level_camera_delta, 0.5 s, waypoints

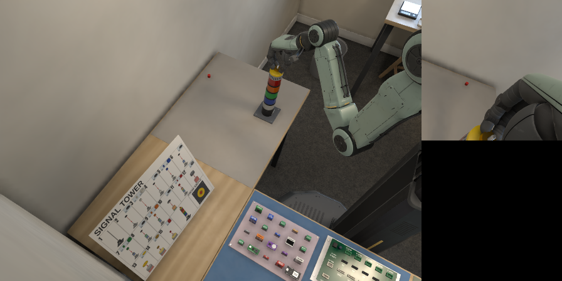R 246 884 873, 0 100 0, -59 0 80, 14, tips 17 40 148, 31 72 149, 9 74 150, -13 50 70. Base. Camera 1178, -1 85 52, 100 1 0

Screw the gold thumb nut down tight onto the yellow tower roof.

R499500500500541499487t509531488i498489496m498483492r500502496 B500500500
